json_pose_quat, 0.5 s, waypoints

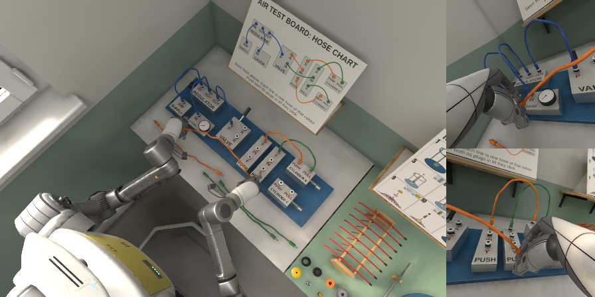R 549 -67 805, 42 21 -88, 82 -51 27, 0, tips 19 45 122, 18 69 123, 7 48 68, -11 47 60. L 552 262 838, 26 4 -96, -87 -43 -26, 0, tips 18 -43 123, 19 -67 123, 7 -48 68, -11 -46 60. Base. Camera 329 -218 2036, 20 24 -95, 61 -79 -7
{"right": {"position": [0.549, -0.067, 0.805], "rotation": [0.017, 0.834, 0.494, 0.244], "gripper": 0.000, "thumb": [0.019, 0.045, 0.122], "index": [0.018, 0.069, 0.123], "middle": [0.007, 0.048, 0.068], "ring": [-0.011, 0.047, 0.060]}, "left": {"position": [0.552, 0.262, 0.838], "rotation": [0.089, -0.839, 0.527, -0.101], "gripper": 0.000, "thumb": [0.018, -0.043, 0.123], "index": [0.019, -0.067, 0.123], "middle": [0.007, -0.048, 0.068], "ring": [-0.011, -0.046, 0.060]}, "base": [0.000, 0.000, 0.000]}

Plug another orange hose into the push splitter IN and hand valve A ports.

{"right": {"position": [0.605, -0.047, 0.806], "rotation": [-0.049, 0.838, 0.405, 0.362], "thumb": [0.021, 0.057, 0.117], "index": [0.020, 0.057, 0.118]}, "left": {"position": [0.609, 0.234, 0.841], "rotation": [0.017, -0.860, 0.459, -0.221], "thumb": [0.019, -0.056, 0.117], "index": [0.020, -0.054, 0.118]}}
